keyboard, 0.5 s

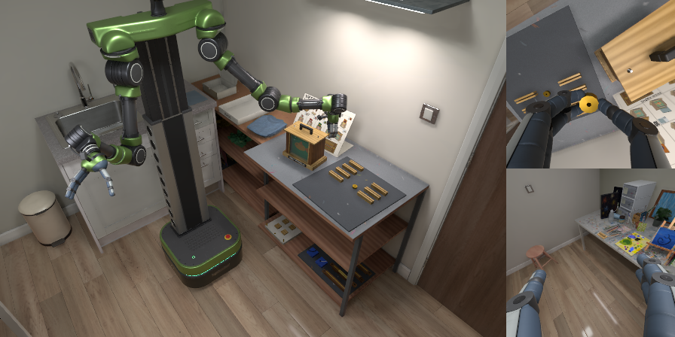R -602 832 921, 3 50 -86, -100 0 -3, 126, tips 0 -75 146, 12 74 147, -12 74 147. L 376 1074 1612, 0 100 0, -11 -1 99, 16, tips 0 17 145, 12 -17 146, -12 -16 146. Base. Camera 1331, -2 63 78, 100 4 0

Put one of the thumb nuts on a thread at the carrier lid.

L> x15 B -76 -1 0.0
